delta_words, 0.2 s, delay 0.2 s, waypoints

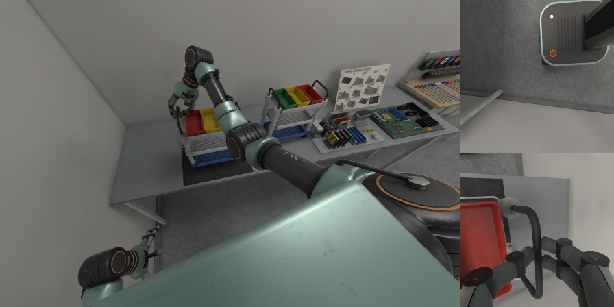R -219 437 507, -51 85 -12, -83 -52 -19, 3, tips 0 -10 145, 12 10 146, -12 10 146. L -269 691 10, 14 99 9, 29 5 -96, 126, tips 0 102 126, 12 -102 129, -12 -101 130. Base. Head -23 55. Camera 828, 0 82 57, 100 0 0

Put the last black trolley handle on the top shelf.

R down 15 near 1 ccw 1 tipright 1 close 3t500522488i500479490m500479490 L right 0 tipaway 0t500500500i500501501m500499500 B501500500
